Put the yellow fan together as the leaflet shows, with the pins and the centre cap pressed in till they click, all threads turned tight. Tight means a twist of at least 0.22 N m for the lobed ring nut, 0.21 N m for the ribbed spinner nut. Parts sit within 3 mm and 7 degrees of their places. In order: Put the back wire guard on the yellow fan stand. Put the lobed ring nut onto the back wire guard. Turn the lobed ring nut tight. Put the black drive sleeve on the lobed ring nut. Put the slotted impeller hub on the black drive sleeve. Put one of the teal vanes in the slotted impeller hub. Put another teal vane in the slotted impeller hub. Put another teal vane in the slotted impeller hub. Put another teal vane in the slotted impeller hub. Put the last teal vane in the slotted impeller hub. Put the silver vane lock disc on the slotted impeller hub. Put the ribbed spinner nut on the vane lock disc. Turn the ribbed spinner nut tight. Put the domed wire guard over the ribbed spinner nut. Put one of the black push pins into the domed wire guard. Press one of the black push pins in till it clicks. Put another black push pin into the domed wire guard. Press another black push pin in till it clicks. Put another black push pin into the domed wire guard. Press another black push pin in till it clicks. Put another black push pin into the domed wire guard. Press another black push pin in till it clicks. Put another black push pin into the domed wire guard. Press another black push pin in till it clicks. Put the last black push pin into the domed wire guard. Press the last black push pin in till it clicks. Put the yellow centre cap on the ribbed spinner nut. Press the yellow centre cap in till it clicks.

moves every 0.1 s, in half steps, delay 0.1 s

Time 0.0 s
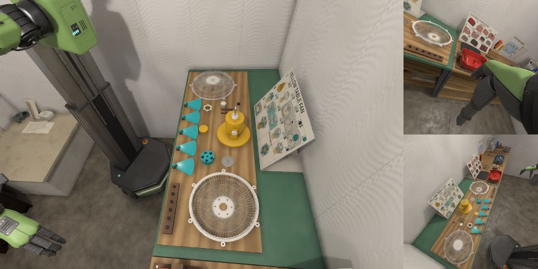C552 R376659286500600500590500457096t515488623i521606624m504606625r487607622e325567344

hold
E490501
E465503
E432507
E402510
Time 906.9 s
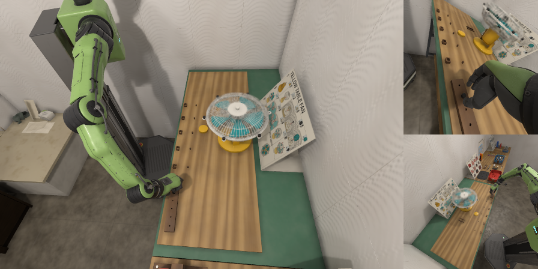C552 R456708339500600500569500572027t515526624i523568626m506567625r490540566e408608355

R500502500500502500500t499498500r500500501
R500504500500504500500
R500506500500506500500
R500508500500506500500
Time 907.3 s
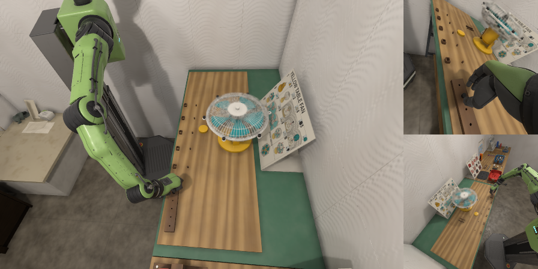C552 R456709339500600500570500571026t515527624i523568626m506567625r490540566e408609355

R500508500500506500500
R500506500500506500500
R501506502500508500500
R499506503500508500500
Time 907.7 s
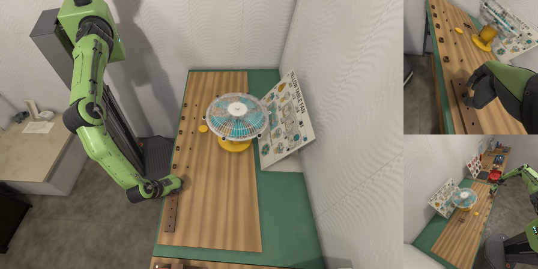C552 R456710339500600500573500568026t515526624i523568626m506567625r490540566e407610355

hold
R500500500
hold
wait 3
R498506501500506500500i500499500
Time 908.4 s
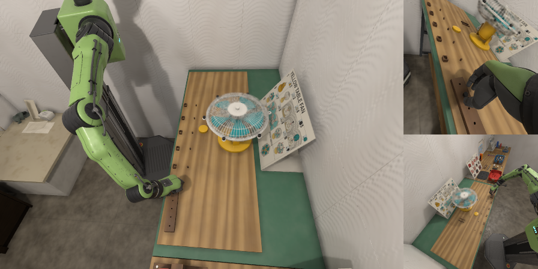C552 R456711339500600500576500565026t515526624i523568626m506567625r490540566e406610355

R496514502500510500500t501512497i500493498m500494498r500500498
R496516502500512500500t500502501i500496500m500497500r500500499
R498512501500512500500t501512497i499493498m500494498r500500499
R500510500500510500500t503525490i498486496m500487495r500500498
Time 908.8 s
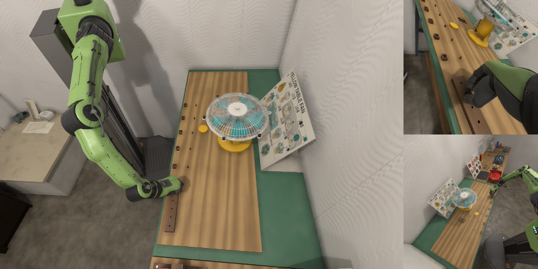C552 R455714339500600500580500560016t515532623i523563625m506564625r490540565e404612355

R500508500500508500500t500504499i500498499m500498499r500500501
R498504501t499490503i501505502m500504502
Rt499487504i501506502m500507503
Rt499489503i501505502m501506503
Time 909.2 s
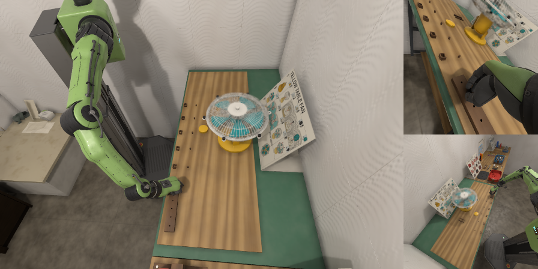C552 R455714339500600500583500556008t515537622i523560624m506560623r490540565e403613355

Rt500497501i500501500m500502501
Rm500499500
Rt500501500
hold
R502500499t500507500i500495500m500494500
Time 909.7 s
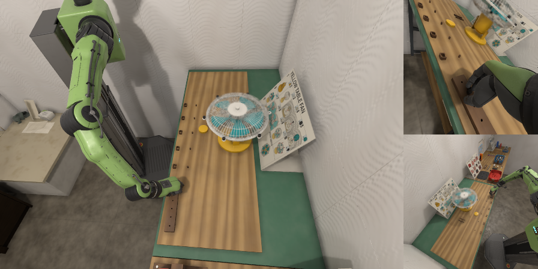C552 R455715339500600500583500556020t515529625i523564625m506564626r490540566e403613355

R502498499
R504498498t500507500i500495500m500494500
Rt500507500i500495500m500494500
Rt500506500i500495500m500494500
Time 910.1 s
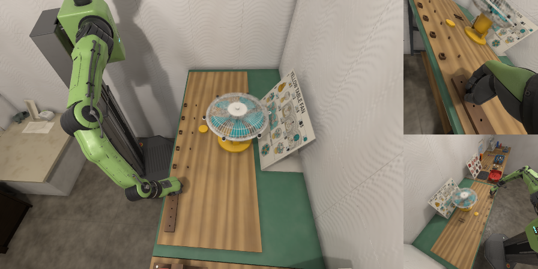C552 R455715339500600500583500556009t515535625i523559625m506558626r490540566e403613355

R500500500500500500500t500501499i500494500m500499499
Rt501509497i499497499m500497498r500500499
Rt501516494i499495497m500494496r500500497
Rt502519494i498495497m499493497
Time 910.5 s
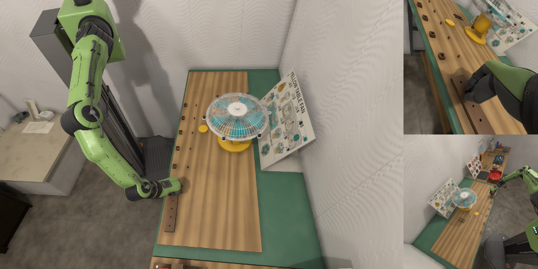C552 R456714339500600500583500556006t515536625i524556626m506556626r490540566e403613355

Rt501514495m499494497r500500497
Rr500500497
Ri499492497
Rr500500497
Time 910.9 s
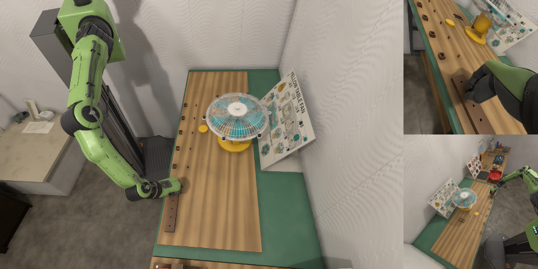C552 R456715339500600500583500556003t515539624i523558626m506556625r490540562e403613355

Rt502519493i498489496m500491496r500500497
Rt503522491i497488495m500490495
R501500502500502500500t503523490r500501497
R500502500500504500500t503523490i498487495
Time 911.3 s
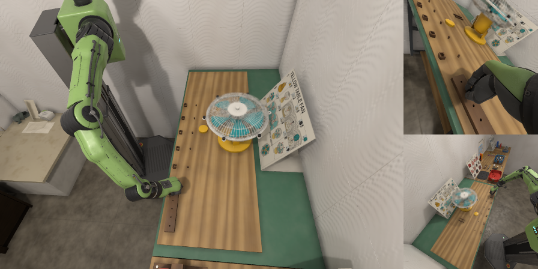C552 R456715339500600500583500556002t515539624i524557625m506555625r490540559e403613355

R500504500500504500500t503524490i498487495
R500506500500506500500i497486495m499490495r500501499
R499506498500508500500t503526488i496485494m499489494
R499510498500508500500t503527488r500502499
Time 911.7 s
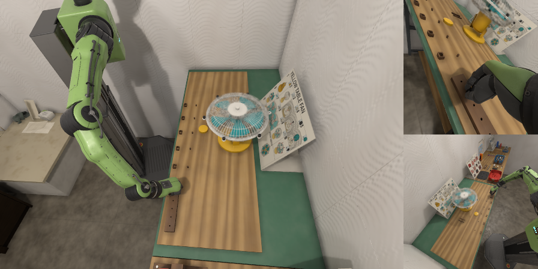C552 R456715338500600500584500554001t515539624i525557625m506555625r490541557e403613355

R500512496500508500500
R500514496500508500500t504527487i497486494m500489494
R500514496500506500500
hold
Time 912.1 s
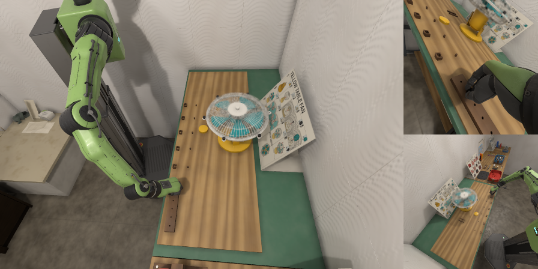C552 R456715339500600500588500548000t514540624i524557625m505552624r490543556e402614355

hold
R498512501498498501500t503524489i497488495m500492496
R497510504498492501500t503521491i498489496m501496498
R497506504498488501500t503520492m501497499
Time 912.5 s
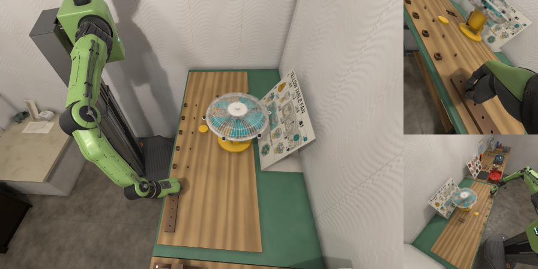C552 R455715338500600501588499548000t514540624i524558625m505549622r490543556e402614355

R498502505500488500500t503519493i498490497
R497498506500488500500t502518493m500497499
R497492506500488500500t502517493m500498499
R498488505498486501500t501515494i497490497
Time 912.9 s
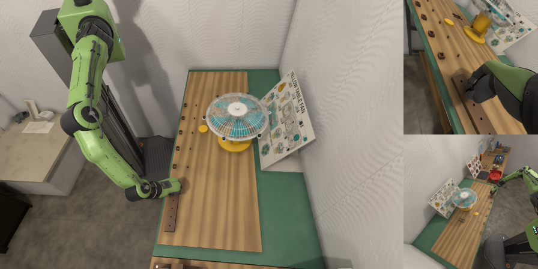C552 R455715339500600500583499555000t516541624i525559626m506550623r490543556e403613355

R499482503498482501500i497488496
R500478500500480500500
R500476500500478500500
R498480501500480500500
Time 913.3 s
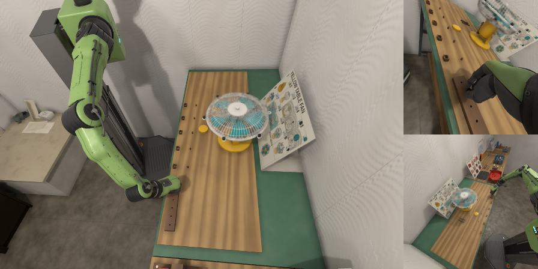C552 R455712339500600500577500564000t516541624i524560626m506550623r490543556e406611355

R498484501500484500500
hold
Rt499514495
R501500502
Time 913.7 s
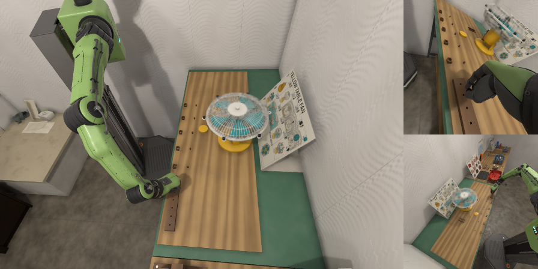C552 R455708339500600500568500574000t516541624i524560626m506550623r490543556e408609355

hold
Rt499513495i498488496m500498499
R500500500504508498500t499511495i498489496m500499499
R501502497509516495500t499510496m500499500
